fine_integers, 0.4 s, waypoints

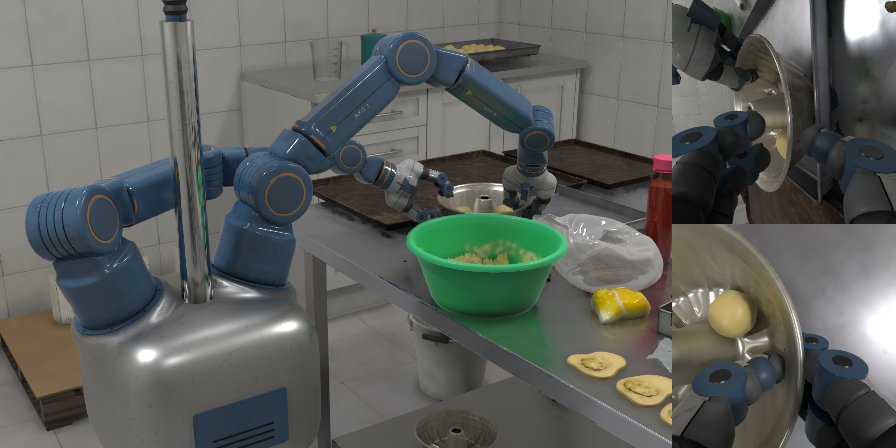R 11 -758 59, 37 -27 -89, -78 -61 -14, 0, tips 0 -9 114, 15 10 120, -16 7 118. L 98 -590 85, -34 -81 -47, 2 50 -87, 23, tips 0 24 116, 15 -23 117, -15 -22 117. Camera -1323 494 638, 82 -48 -32, -51 -86 -2
1072,-75831,5929,26652,-13436,7163,0,0,-942,11425,1532,958,11985,-1556,685,11840,9790,-59031,8510,-2672,-24612,14196,2342,0,2389,11572,1526,-2253,11726,-1512,-2173,11740

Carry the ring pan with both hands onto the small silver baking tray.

-74,-78662,6429,26671,-13338,7186,0,0,450,10422,1335,-912,10710,-1332,-732,10870,10962,-55090,13710,-2756,-24543,14337,6022,0,4368,11578,1525,-4269,11722,-1513,-4258,11735
